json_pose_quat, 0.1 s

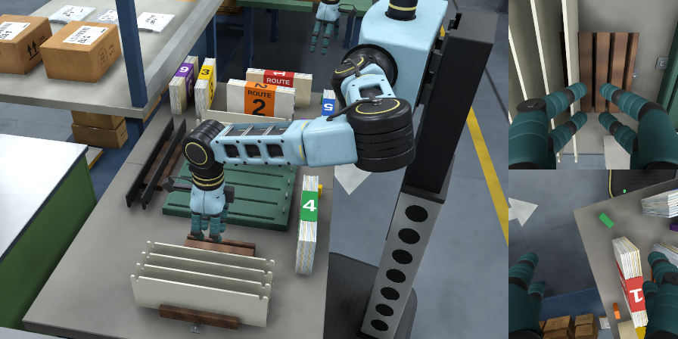R 312 -344 182, 0 0 -100, 0 100 0, 112, tips 19 -66 131, 19 66 131, -19 66 131, -19 -66 131. L 269 504 106, 0 0 -100, 26 -97 0, 13, tips 18 14 131, 19 -15 131, -19 -14 131, -19 14 131. Base. Camera -83 1088 811, 32 -71 -62, -91 -42 2
{"right": {"position": [0.312, -0.344, 0.182], "rotation": [0.001, 0.000, -1.000, 0.000], "gripper": 0.112, "thumb": [0.019, -0.066, 0.131], "index": [0.019, 0.066, 0.131], "middle": [-0.019, 0.066, 0.131], "ring": [-0.019, -0.066, 0.131]}, "left": {"position": [0.269, 0.504, 0.106], "rotation": [0.002, 0.991, 0.131, -0.001], "gripper": 0.013, "thumb": [0.018, 0.014, 0.131], "index": [0.019, -0.015, 0.131], "middle": [-0.019, -0.014, 0.131], "ring": [-0.019, 0.014, 0.131]}, "base": [0.000, 0.000, 0.000]}

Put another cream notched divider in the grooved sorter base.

{"right": {"position": [0.312, -0.343, 0.182], "rotation": [0.001, 0.000, -1.000, 0.001]}, "left": {"position": [0.259, 0.533, 0.107], "rotation": [0.002, 0.992, 0.127, -0.002], "gripper": 0.012, "index": [0.019, -0.014, 0.131]}}
